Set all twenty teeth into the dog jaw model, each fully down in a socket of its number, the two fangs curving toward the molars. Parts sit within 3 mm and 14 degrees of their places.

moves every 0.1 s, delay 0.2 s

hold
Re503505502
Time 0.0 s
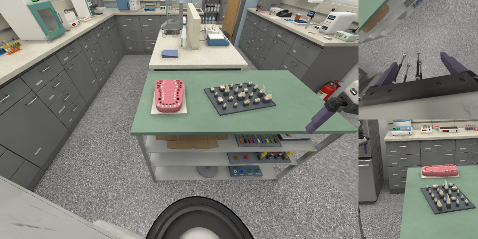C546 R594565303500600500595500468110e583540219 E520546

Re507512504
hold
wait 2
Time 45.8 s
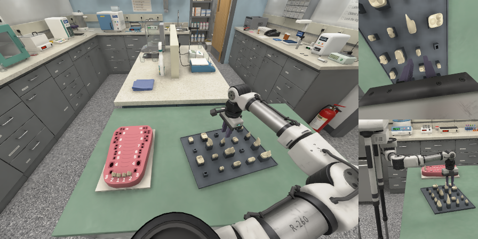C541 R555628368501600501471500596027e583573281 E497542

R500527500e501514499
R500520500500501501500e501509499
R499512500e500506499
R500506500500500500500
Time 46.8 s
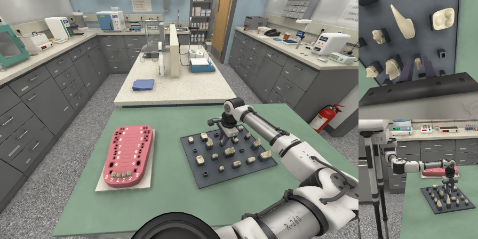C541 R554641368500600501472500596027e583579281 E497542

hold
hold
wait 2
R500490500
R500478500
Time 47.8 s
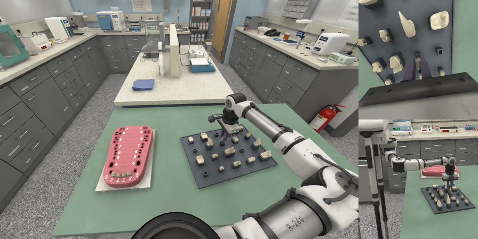C541 R554632368500600501472500596014e583575281 E497542

R449465480500528500500e496476502
R440478476499531501500e495481505
R435490474499532501500e494484508
R433495474499532501500e491484514
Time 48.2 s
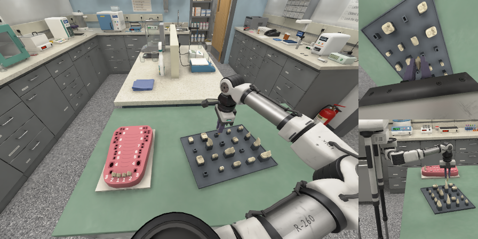C541 R541613362501600502499498600014e582564280 E497542

R433499473499531501500e488483518
R433500473500532501500e485483522
R433501473500532501500e481479525
R432501474500532501500e475478531
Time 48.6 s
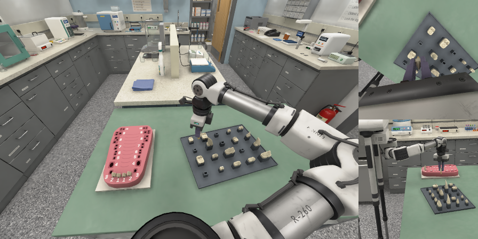C541 R512610350501600501547499588014e577554288 E497542

R433501474499532501500e473491538
R433501473499532501500e468496542
R433503474500532501500e464504546
R434506474500531501500e457500545
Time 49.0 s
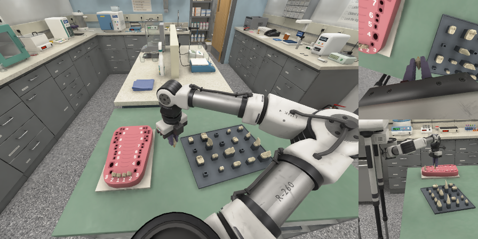C541 R488610340501600501577498564014e569549298 E497542

R437513475500529501500e453498542
R443520477500526501500e453510541
R459526484500518501500e465519532
R477529491499509501500
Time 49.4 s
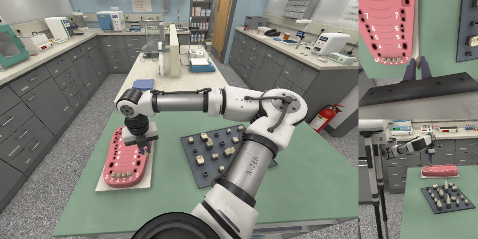C541 R462613329501600501597499525014e551548315 E497542

R492524497
R498516498500501500500
R500508500
hold
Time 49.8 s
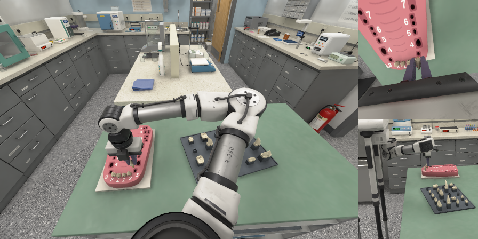C541 R450623324500600500600500509014e541555325 E497542

hold
hold
R500507500
R500515500
R500519500500499501500
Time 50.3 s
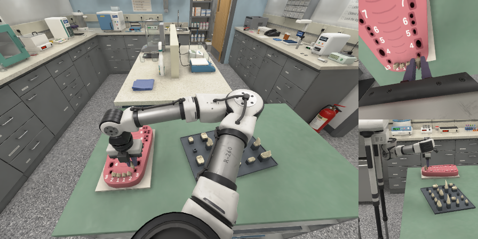C541 R450625324501600500600499508014e540556325 E497542

R500517500
R501515500
R500514500e497504502
R500509500
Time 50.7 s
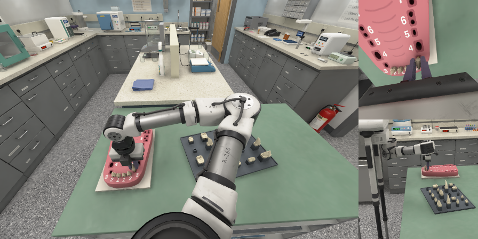C541 R450632324500600500600500509014e540560326 E497542

R500503500
hold
hold
R500501500500500500510
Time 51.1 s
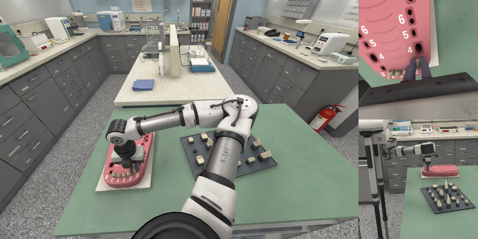C541 R450635324500600501600500509014e540560327 E497542

R500501500500500500508
hold
hold
hold
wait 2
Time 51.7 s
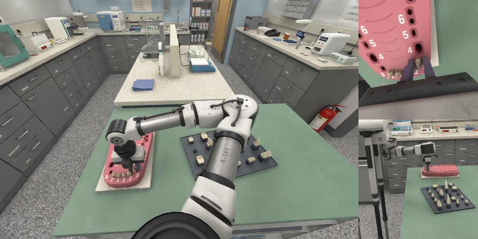C541 R451636324500600501600500509022e540560327 E497542

R500500500
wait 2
R500489500
R501477500
R506463503500499500500
R514456506500496500505
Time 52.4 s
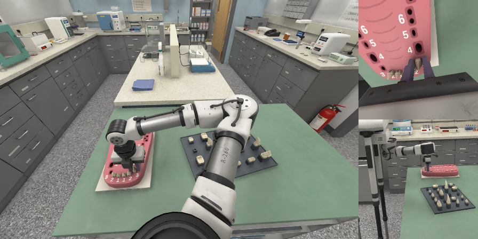C541 R450634324500600500600500509022e540560326 E497542

R532459512500489500500e530487475
R549469518500482500500e543497466
R562481522500478500500e551508459
R566490524500476500500e548517458
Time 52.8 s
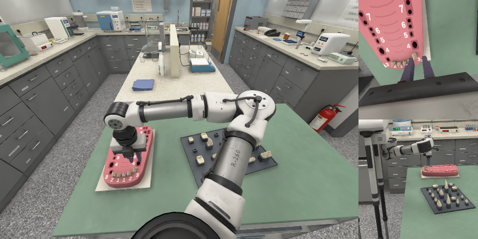C541 R457618327500600501599500516023e548554320 E497542

R567496525500474499500e543519458
R568500525500474499500e537520458
R568501525500474499500e531518460
R568501525500474499500e526518463
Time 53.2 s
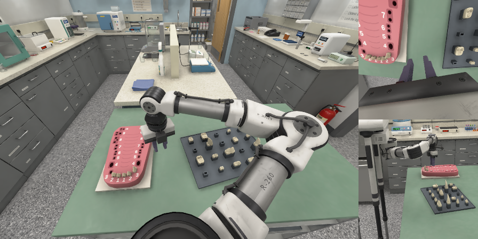C541 R482613336500600501588500547027e567559304 E497542

R568500525500474499500e520517468
R569501525500475500500e516513470
R569501526501475500500e512512475
R569502526501474499500e509509480
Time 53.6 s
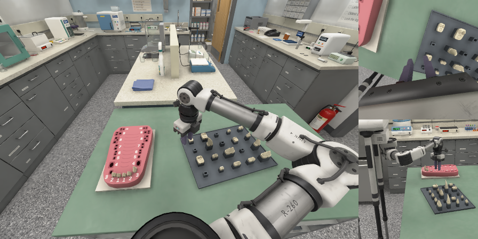C541 R509613347500600500566500575027e579567289 E497542

R569501526501474499500e506507486
R569501525500474499500e504504490
R569501525500474499500e501504498
R568502525501474499500e499501503
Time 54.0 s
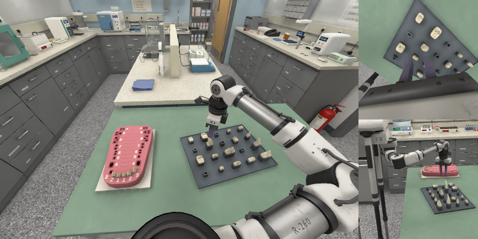C541 R537612358499600500535500594027e583571280 E497542

R568502526501475499500e498501506
R569503526501475498500e496500511
R567505525501477498500e493498518
R562510523500481499500e491500519
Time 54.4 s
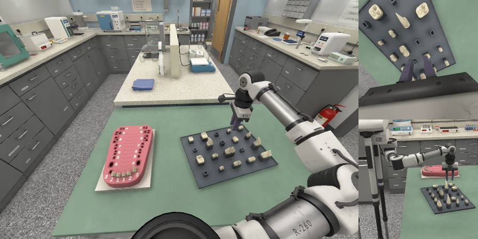C541 R568613369499600500495500600027e582572282 E497542

R547514518500488499500
R531518512501494499500
R516520506
R506515503
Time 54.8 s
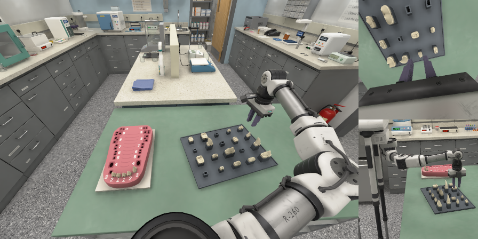C541 R590617378499600500473500596027e579574289 E497542

R500509501500499499500
hold
hold
hold
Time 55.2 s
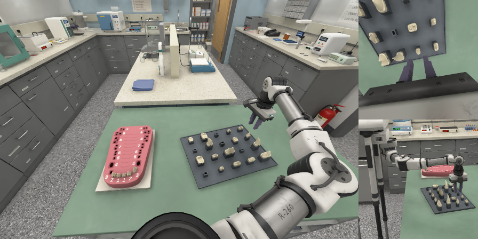C541 R592622379500600500471500596027e579576289 E497542

R500508500
R500518500
R500528500500501499500
R499532500e501514498
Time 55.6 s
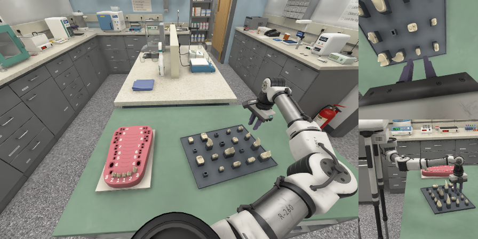C541 R592624379500600500471500596027e579576289 E497542

R499531500e501511498
R499528499e500513498
R500520500e499512500
R500513500e500505500
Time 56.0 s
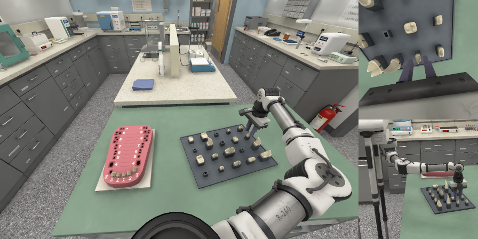C541 R592635379501600500472500596027e580580288 E497542

R500507500e500504500
Re500502500
hold
R500501500500500500473
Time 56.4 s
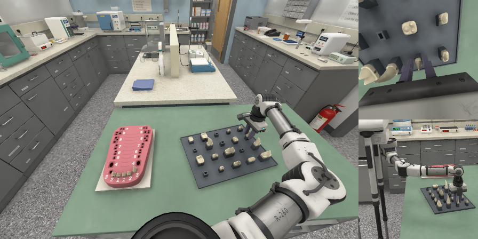C541 R592641379501600500472500596027e579585288 E497542

R500501500
hold
hold
hold
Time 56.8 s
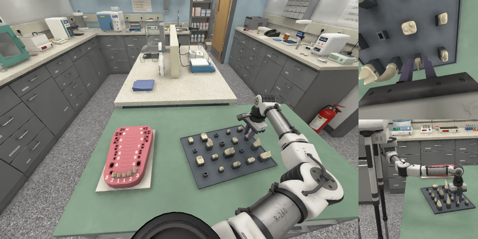C541 R592642379501600500472500596027e579586288 E497542

hold
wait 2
R500490500
R500478500
R498461500
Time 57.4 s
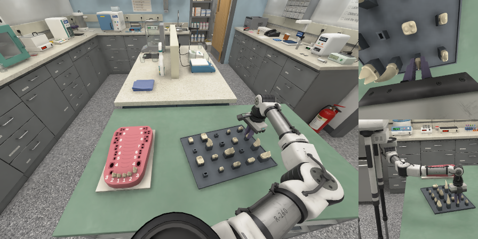C541 R592642379501600500472500596014e579586288 E497542

R494451498500502500500
R480448494500506500500
R464454488499511500500e504475489
R448466483499516500500e505481487
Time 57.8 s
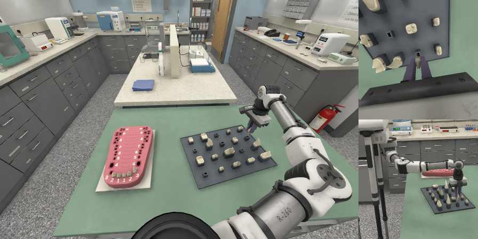C541 R590625378501600501474499596014e580578287 E497542

R439479480499520501500e505488485
R433490479500521501500e504498490
R432496478500522501500e502489492
R431500478500522501500e500483495
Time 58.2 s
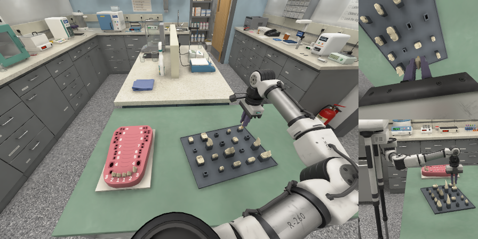C541 R569612371502600501497500600014e582571282 E497542

R432500477499522502500e498484500
R431501477499522502500e496490507
R431501478499522501500e494493513
R431501478500522501500e492491516
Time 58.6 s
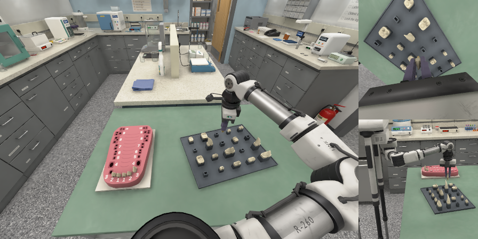C541 R542611362502600500527499596014e582565281 E497542

R431500478500522501500e489490521
R431500478500522501500e485488526
R432500478499521501500e481488531
R432501478499521501500e476485534
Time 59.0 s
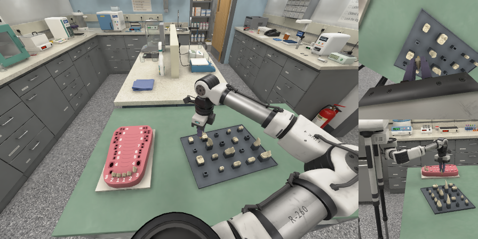C541 R518611353502600501552499586014e579562287 E497542

R431501478500522501500e473491538
R431501478500522501500
R432500478500522501500
R433500479499521500500
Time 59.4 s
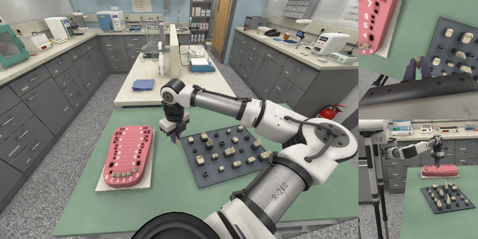C541 R487611343501600500577499563014e566556304 E497542

R432500479500521500500e449480538
R432501479500522501500
R433501478500522501500e442491534
R433503479500520501500e439498532
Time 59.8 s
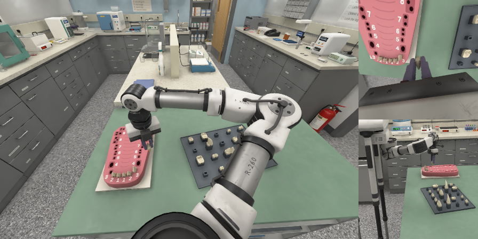C541 R463611335502600500591499541014e551551316 E497542

R436507480500517501500e438511531
R446512483500512501500e447515524
R460517487500507501500e459513516
R478523493e476512509
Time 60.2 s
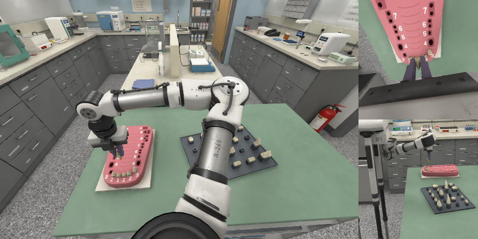C541 R436613325501600500599499514014e527549329 E497542

R492526497e490514506
R499523500e499513504
R501516501500500500500e499507502
R500508500
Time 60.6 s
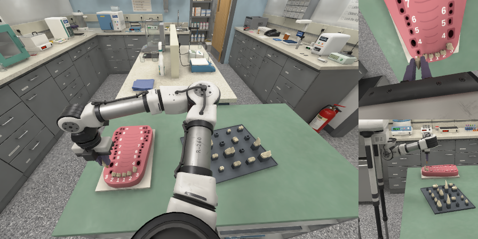C541 R425621321500600500600500508014e515555334 E497542

hold
hold
hold
R500507499
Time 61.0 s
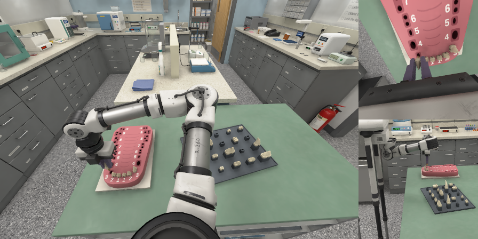C541 R425626322500600500600500508014e514557335 E497542

R500515498500499500500
R500519498
R500517499
R500515500
R500513500
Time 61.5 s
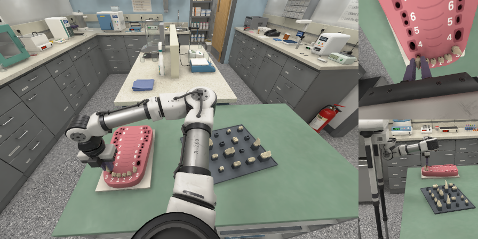C541 R425631321501600500600499509014e514560335 E497542

R500509500
hold
hold
R500502500500500500510
